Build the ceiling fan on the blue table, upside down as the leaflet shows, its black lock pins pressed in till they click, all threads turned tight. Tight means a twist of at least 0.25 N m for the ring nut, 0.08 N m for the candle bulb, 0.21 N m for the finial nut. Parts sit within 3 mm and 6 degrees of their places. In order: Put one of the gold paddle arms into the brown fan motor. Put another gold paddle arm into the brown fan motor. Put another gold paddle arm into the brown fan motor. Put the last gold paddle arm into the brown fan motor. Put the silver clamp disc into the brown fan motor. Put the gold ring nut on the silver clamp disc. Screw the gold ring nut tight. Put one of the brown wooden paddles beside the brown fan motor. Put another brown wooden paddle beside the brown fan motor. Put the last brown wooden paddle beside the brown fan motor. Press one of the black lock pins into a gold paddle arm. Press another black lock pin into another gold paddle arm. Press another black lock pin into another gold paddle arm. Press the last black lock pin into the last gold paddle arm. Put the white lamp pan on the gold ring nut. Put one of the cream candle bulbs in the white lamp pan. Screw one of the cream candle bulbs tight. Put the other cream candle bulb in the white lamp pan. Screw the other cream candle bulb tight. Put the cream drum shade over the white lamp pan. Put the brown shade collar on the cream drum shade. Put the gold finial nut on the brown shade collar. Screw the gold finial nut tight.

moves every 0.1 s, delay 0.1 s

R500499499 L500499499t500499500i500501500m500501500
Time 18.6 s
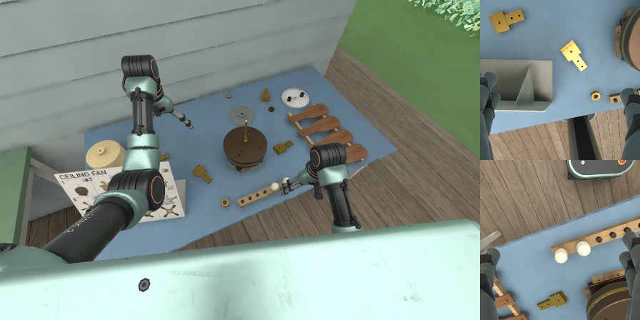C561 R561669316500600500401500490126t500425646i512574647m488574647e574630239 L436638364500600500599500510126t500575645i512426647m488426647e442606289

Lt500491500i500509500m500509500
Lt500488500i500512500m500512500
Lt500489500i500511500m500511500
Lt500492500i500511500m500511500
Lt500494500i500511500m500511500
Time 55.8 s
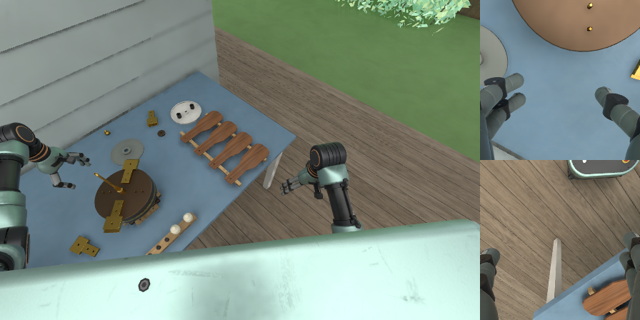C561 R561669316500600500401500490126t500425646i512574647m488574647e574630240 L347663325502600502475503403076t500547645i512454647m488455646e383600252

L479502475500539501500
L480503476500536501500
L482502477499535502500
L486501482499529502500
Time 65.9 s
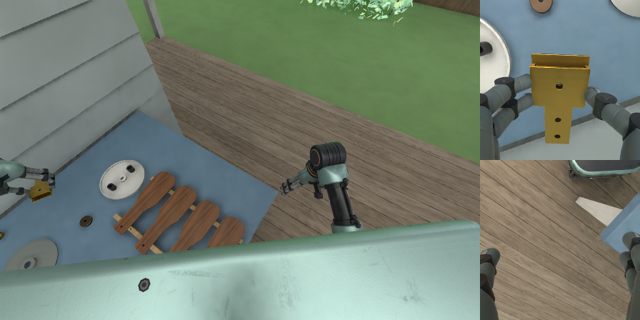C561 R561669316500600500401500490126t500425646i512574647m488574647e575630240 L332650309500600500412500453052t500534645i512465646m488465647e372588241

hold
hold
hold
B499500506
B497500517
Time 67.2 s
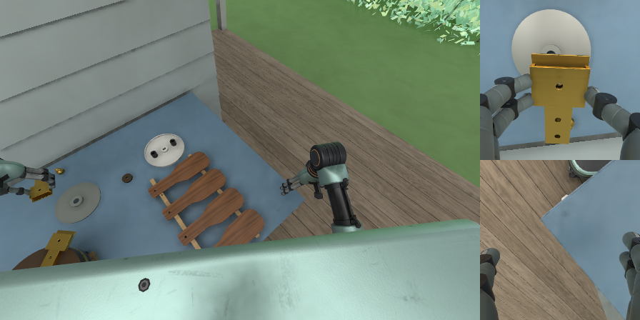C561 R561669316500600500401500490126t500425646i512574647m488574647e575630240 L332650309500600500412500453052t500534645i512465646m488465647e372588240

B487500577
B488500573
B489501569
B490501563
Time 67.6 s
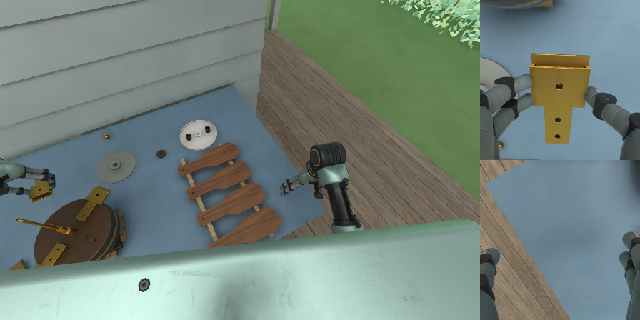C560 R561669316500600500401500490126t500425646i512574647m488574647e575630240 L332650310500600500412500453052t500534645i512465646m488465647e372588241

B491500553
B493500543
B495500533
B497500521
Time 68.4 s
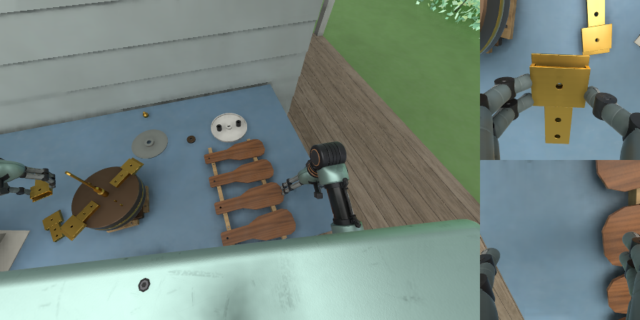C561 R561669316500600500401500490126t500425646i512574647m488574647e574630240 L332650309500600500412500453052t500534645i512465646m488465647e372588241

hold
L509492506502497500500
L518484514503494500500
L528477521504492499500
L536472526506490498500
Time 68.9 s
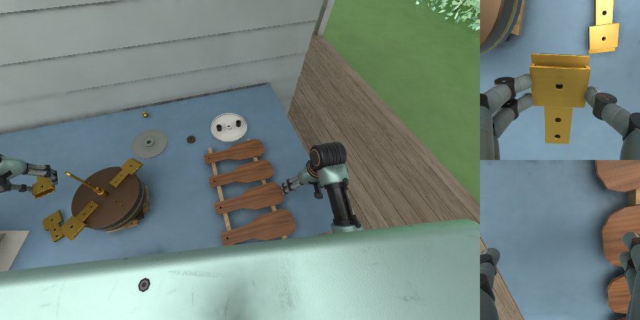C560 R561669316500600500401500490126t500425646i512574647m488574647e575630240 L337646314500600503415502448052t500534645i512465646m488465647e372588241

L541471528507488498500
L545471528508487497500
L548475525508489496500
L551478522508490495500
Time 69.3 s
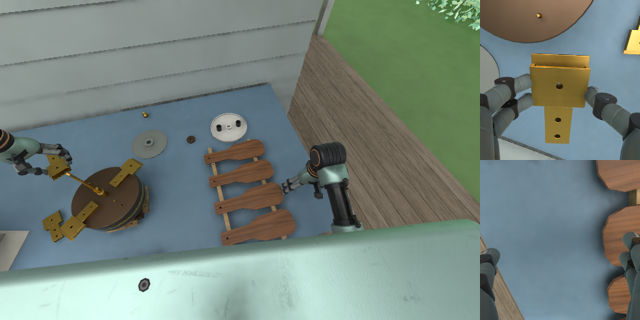C561 R561669316500600500401500490126t500425646i512574647m488574647e574630240 L355635326502599513425511434052t500534645i512465646m488465647e373590242

L555484518507492494500
L557489513507494495500
L560495506506496495500
L560499498505497495500
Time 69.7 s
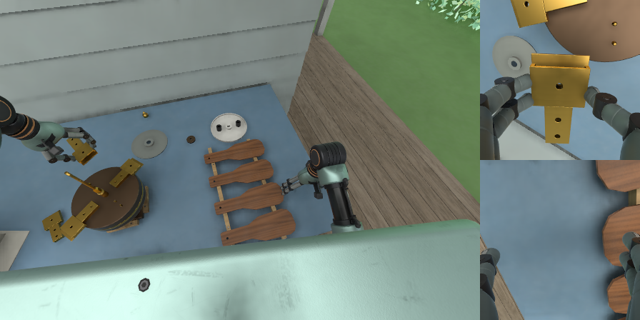C561 R561669316500600500401500490126t500425646i512574647m488574647e574630240 L379629334507597524434523428052t500534645i512465646m488465647e378597243

L557503488503497496500
L553507477501496497500
L545512465497495498500
L535515456493495500500
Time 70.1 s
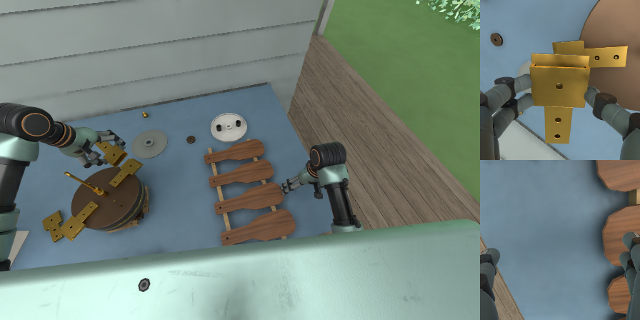C561 R561669316500600500401500490126t500425646i512574647m488574647e574630240 L403632327510595528440528425052t500534645i512465646m488465647e382604236

L523518449490494502500
L513519446488494504500
L505520448488494505500
L501520454490495506500
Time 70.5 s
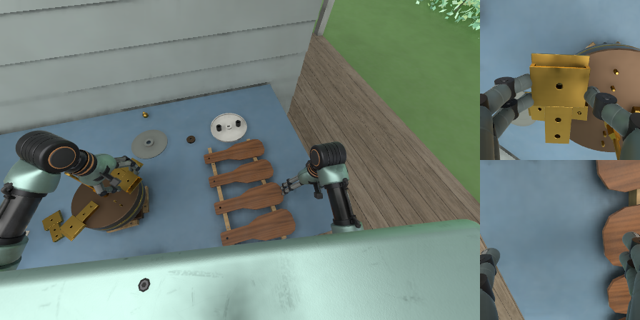C560 R561669316500600500401500490126t500425646i512574647m488574647e574630240 L411640306504599514446514417052t500534645i512465646m488465647e381603224

L499517463492497505500
L498511475494498504500
L499505487
hold
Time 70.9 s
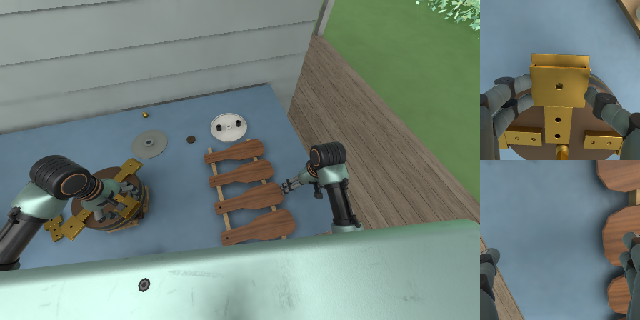C560 R561669316500600500401500490126t500425646i512574647m488574647e574630241 L411647292497600504450502414052t500534645i512465646m488465647e381601218

hold
hold
hold
L500501498
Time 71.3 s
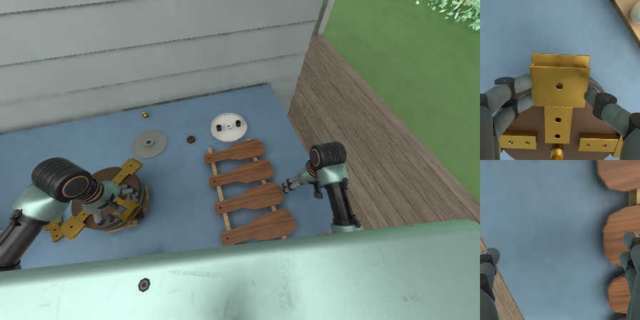C560 R561669316500600500401500490126t500425646i512574647m488574647e574630240 L411647291497600503450501414052t500534645i512465646m488465647e381601217

L500503498499500501500
L501505499
L501505499
L500504499
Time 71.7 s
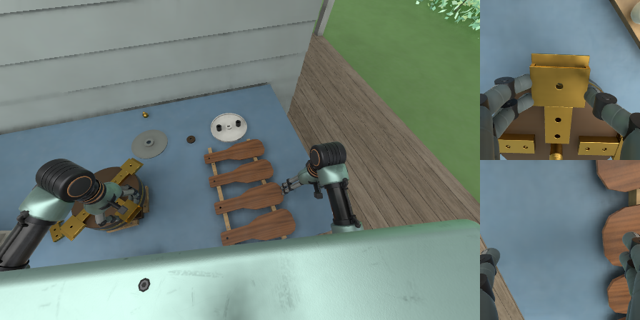C560 R561669316500600500401500490126t500425646i512574647m488574647e574630240 L411650291496600502449500414052t500534645i512465646m488465647e384604217

L500504499
L501505499
L501505499
L500504499
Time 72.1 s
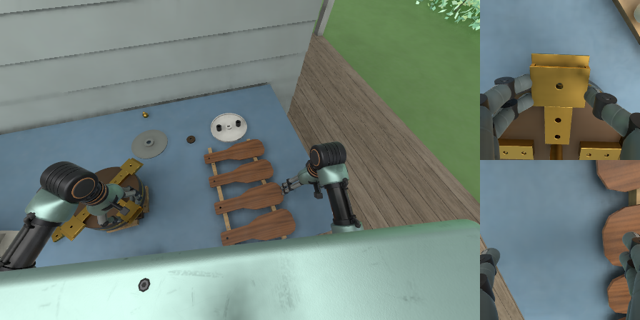C560 R561669316500600500401500490126t500425646i512574647m488574647e574630240 L410652291496600502449500414052t500534645i512465646m488465647e387607216

L501504499
L501503499
hold
hold
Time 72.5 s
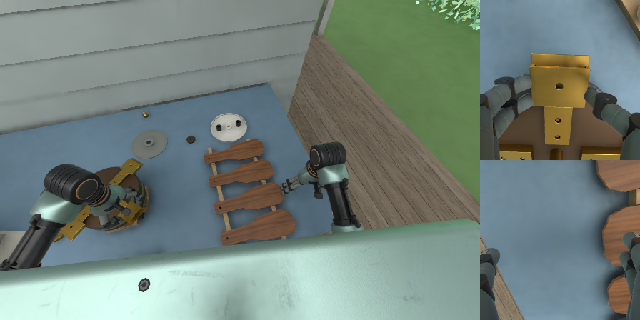C560 R561669316500600500401500490126t500425646i512574647m488574647e574630240 L410654291496600502449500414052t500534645i512465646m488465647e388608215

Lt500482496i500515497m500517496
Lt500495499i500505499m500505499
Lt500501500i500499500m500499500
Lt500502500i500498500m500498500
Lt500503500i500497500m500497500
Lt500504500i500496500m500496500
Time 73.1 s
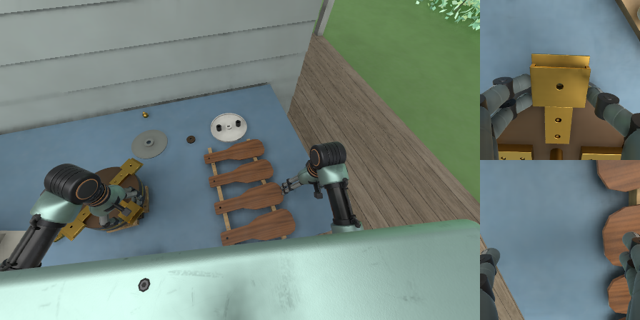C560 R561669316500600500401500490126t500425646i512574647m488574647e574630240 L410654291496600502449500414058t500537645i512462646m488463646e388608215

Lt500510500i500490500m500491500
Li500493500
Lm500493500
Lm500497500
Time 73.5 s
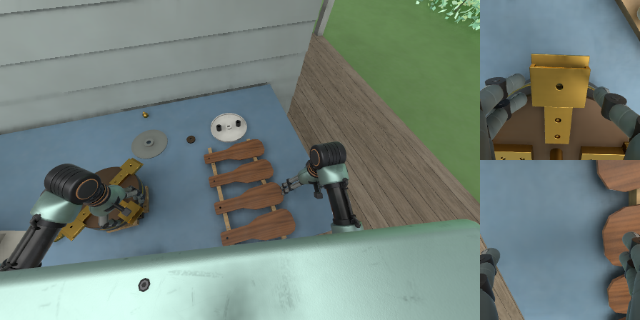C560 R561669316500600500401500490126t500425646i512574647m488574647e574630240 L410654291496600502450500414075t500546645i512455646m488454647e388608215

Lm500499500
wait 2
L500497499
L500494499
L501484499
L500472501
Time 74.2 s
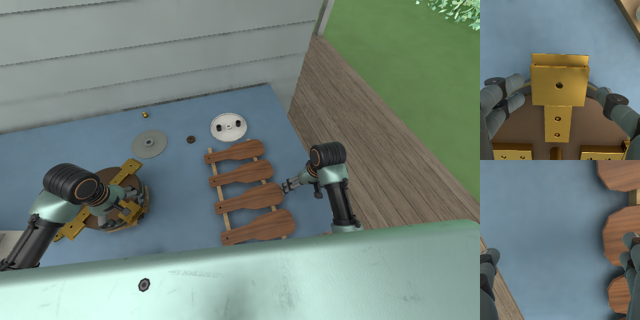C560 R561669316500600500401500490126t500425646i512574647m488574647e574630240 L410652291496600502450500414076t500547645i512455646m488453647e385605216

L493460508501501503500
L483453515501500505500
L471456521501494506500
L461463524501485507500
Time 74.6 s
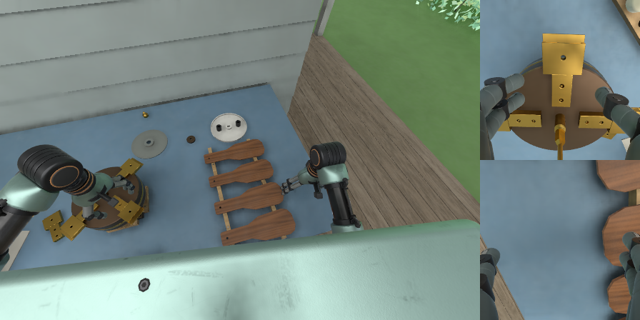C560 R561669316500600500401500490126t500425646i512574647m488574647e574630240 L405635296491600504450499413076t500547645i512455646m488453647e373591227

L452472523502476507500
L447479519503469506500
L444486514503465506500
L444492509503462505500
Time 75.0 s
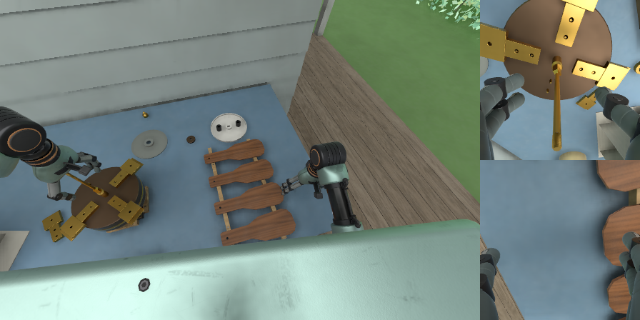C561 R561669316500600500401500490126t500425646i512574647m488574647e574630240 L383623306481598500487498401076t500547645i512455646m488453647e368582232

L445500502503461504500
L450509495503462504500
L454518488502462504500
L456524485502462503500
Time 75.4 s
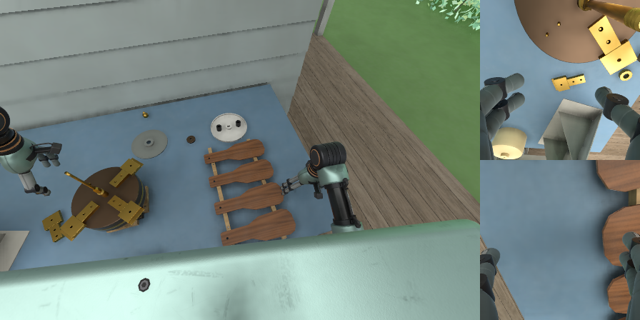C561 R561669316500600500401500490126t500425646i512574647m488574647e574630240 L360625306478597491544502410076t500547645i512455646m488453647e366576232

L460529483502462502500
L464531482503461501500
L469531484505462501500
L472531485506462500500
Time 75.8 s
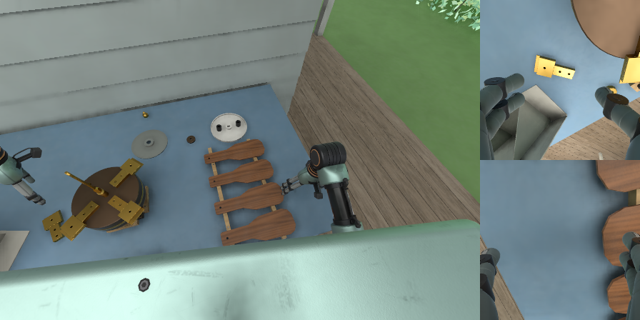C561 R561669316500600500401500490126t500425646i512574647m488574647e574630240 L343639299484597483586505450076t500547645i512454646m488453647e367577230

L476530486507462500500
L478528487508462500500
L479526488509463499500
L481525489509464499500
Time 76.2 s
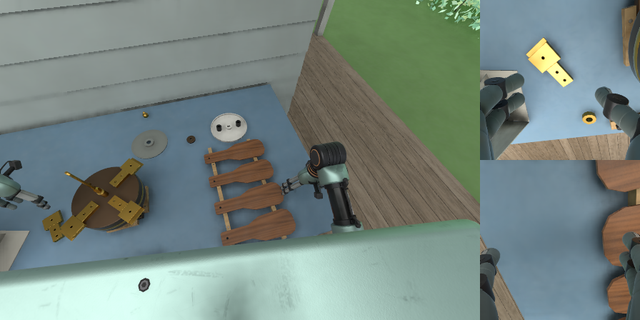C560 R561669316500600500401500490126t500425646i512574647m488574647e575630240 L332652293494599487600507506076t500547645i512455646m488453647e367579229

L483524490508465500500
L486522490507468500500
L490518491506474500500
L493512494504482500500
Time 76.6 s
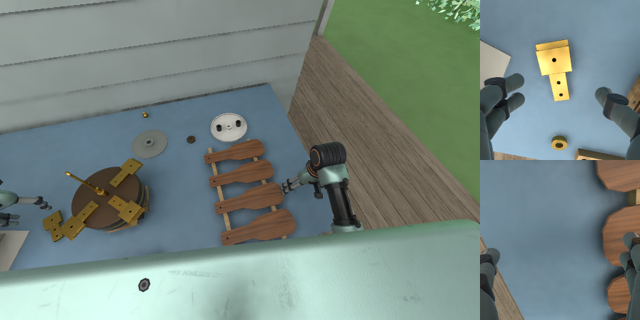C560 R561669316500600500401500490126t500425646i512574647m488574647e575630240 L325663289500600497584502555076t500547645i512454646m488453647e368582228

L497504497502492500500
hold
hold
hold
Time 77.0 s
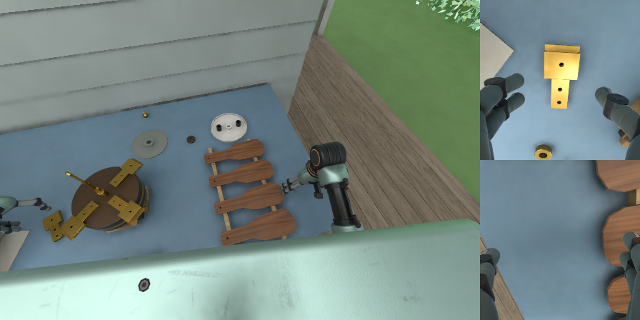C560 R561669316500600500401500490126t500425646i512574647m488574647e575630240 L323665288500600500577500564076t500547645i512455646m488453647e369582228

L502511499
L502524500
L502533500
L501535500
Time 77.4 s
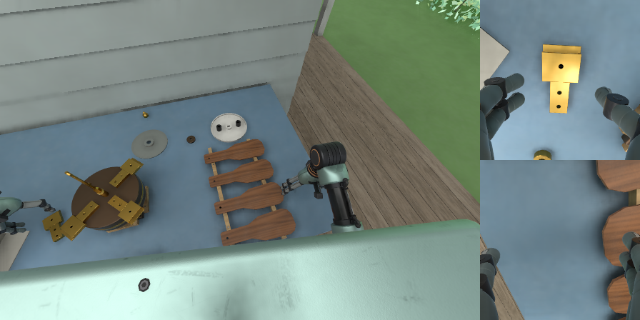C560 R561669316500600500401500490126t500425646i512574647m488574647e574630240 L324673289501600500577500564076t500547645i512454646m488453647e373591232

L502530500
L502522500
L501511499
hold
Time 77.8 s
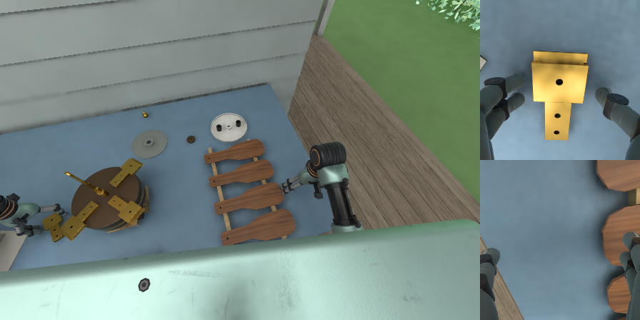C561 R561669316500600500401500490126t500425646i512574647m488574647e574630240 L324685289501600500577500564076t500547645i512454646m488453647e377597237

hold
hold
Lt500495500i500505500m500505500
Lt500487500i500513500m500512500
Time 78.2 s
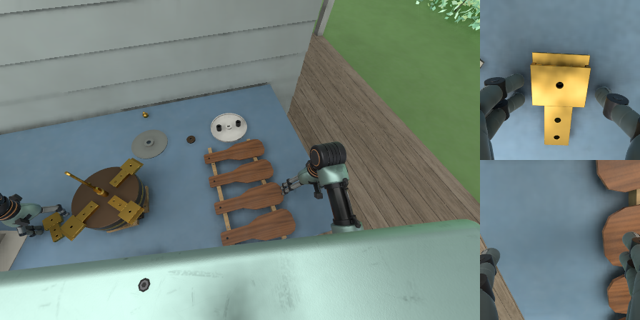C560 R561669316500600500401500490126t500425646i512574647m488574647e574630240 L324685289500600500577500564075t500546645i512455646m488454646e377597237

Lm500512500
Lt500494500i500506500m500512500
Lt500501500i500500501m500505500
Lt500499500i500501500m500501500
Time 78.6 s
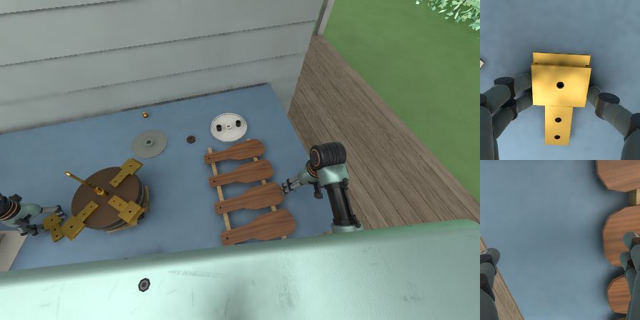C560 R561669316500600500401500490126t500425646i512574647m488574647e574630240 L324685289500600500577500564057t500538645i512464647m488464647e377597237

Lt500485498i500510499m500509499
Lt500472492i500520495m500519496
Lt500465487i500528493m500527493
Lt500468488i500527493m500526493
Lt500469489m500527493
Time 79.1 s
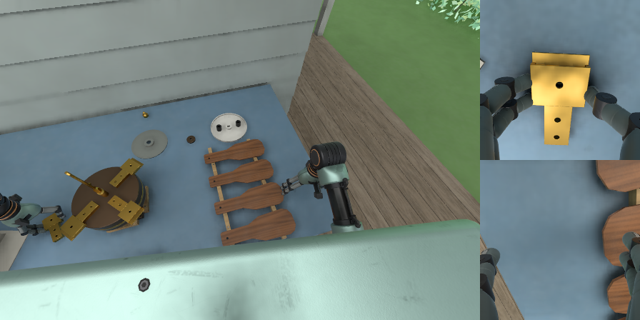C560 R561669316500600500401500490126t500425646i512574647m488574647e574630240 L324685289500600500577500564052t500533645i512465646m488465646e377597237

Lt500471491m500526494
Lt500472491i500525494m500525494
Lt500473491m500524494
L501497500t500474492i500524495m500523495
L501493500
L500482499
L501472499
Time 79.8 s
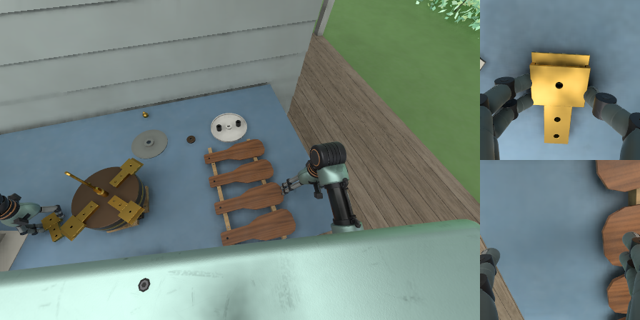C561 R561669316500600500401500490126t500425646i512574647m488574647e575630240 L324682289500600500577500564052t500533645i512465646m488465646e376595235

L502465500500499501500
L505462503499498500500
L512458513497495500500
L519455523496492501500
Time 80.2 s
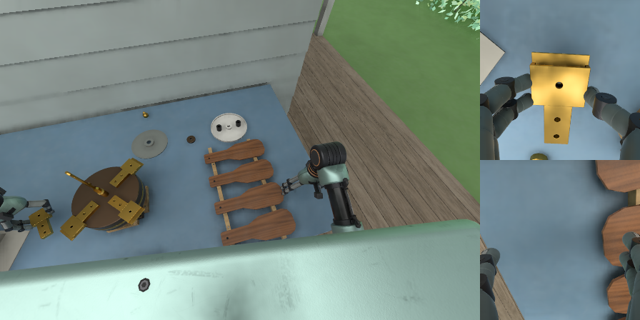C560 R561669316500600500401500490126t500425646i512574647m488574647e575630241 L326666292499600498575502567052t500533645i512465646m488465646e370586230

L525457532498490501500
L530459537501489501500
L535464536502489501500
L540470534502489501500
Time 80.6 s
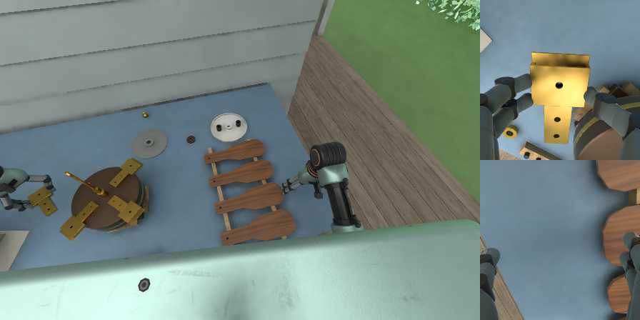C561 R561669316500600500401500490126t500425646i512574647m488574647e574630240 L338649306497600497563504577052t500533645i512465646m488465646e370586234

L547484531502489500500
L549499525502490498500
L540504517502492497500
L529503511502495498500
